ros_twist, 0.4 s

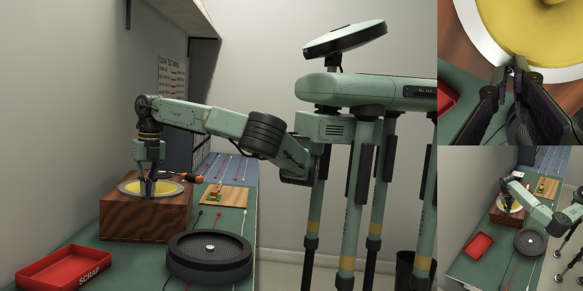R 698 40 154, 1 -1 -100, -91 -41 -1, 7. Base. Camera 618 1108 462, -11 -98 -15, -99 10 7

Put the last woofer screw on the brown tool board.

twist: {linear: {x: -0.006, y: -0.009, z: 0.000}, angular: {x: 0.02, y: -0.01, z: 2.10}}
gripper: {position: 0.005}
cmd_vel: {linear: {x: 0.000, y: 0.000}, angular: {z: 0.000}}
